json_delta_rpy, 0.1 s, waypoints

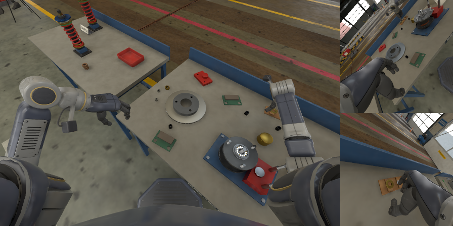R 505 -554 59, 0 -5 -100, 23 -97 4, 29, tips 16 17 107, 16 77 107, 6 44 75, -10 40 66, -21 39 60. L 362 202 205, 1 0 -100, -49 87 -1, 52, tips 15 -13 124, 24 -80 125, 6 -80 125, -10 -40 66, -21 -39 59. Base. Head 0 57. Camera 102 0 654, 54 0 -84, 0 -100 0

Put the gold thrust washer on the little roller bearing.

{"right": {"position": {"x": 15.3, "y": -27.5, "z": -16.0}, "rotation": {"roll": -0.4, "pitch": -1.0, "yaw": -11.0}, "thumb": {"thumb_x": 0.7, "thumb_y": -0.1, "thumb_z": -0.1}, "index": {"index_x": 0.4, "index_y": 0.0, "index_z": 0.0}, "middle": {"middle_x": 0.0, "middle_y": 0.0, "middle_z": 0.1}, "ring": {"ring_x": 0.0, "ring_y": 0.1, "ring_z": 0.1}, "little": {"little_x": 0.7, "little_y": -0.5, "little_z": -0.8}}, "left": {"position": {"x": 13.2, "y": 62.8, "z": 3.5}, "rotation": {"roll": 0.5, "pitch": 0.0, "yaw": 9.5}, "thumb": {"thumb_x": 0.0, "thumb_y": 0.1, "thumb_z": 0.0}, "index": {"index_x": 0.0, "index_y": 0.2, "index_z": 0.0}, "middle": {"middle_x": -0.1, "middle_y": 0.6, "middle_z": -0.1}, "ring": {"ring_x": 0.0, "ring_y": 0.0, "ring_z": 0.1}, "little": {"little_x": -0.6, "little_y": 0.3, "little_z": 0.0}}, "base": {"forward": 0.1, "left": 0.0, "turn_left": 0.0}, "head": {"pan": -0.4, "tilt": -0.4}}
